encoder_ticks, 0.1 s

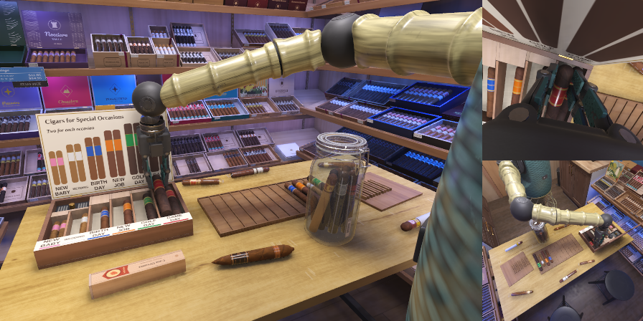R joints 94 27 70 81 88 70 -107, 894 -100 837, 15 -5 -99, -31 -95 0, 29. Torso joints 633. Base. Camera 156 228 1189, 70 -62 -36, -66 -75 1
3122,2356,2841,2968,3051,2844,827,29,633,0,0,2048

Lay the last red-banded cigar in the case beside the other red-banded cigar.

3109,2357,2845,2969,3037,2839,832,23,633,0,0,2048
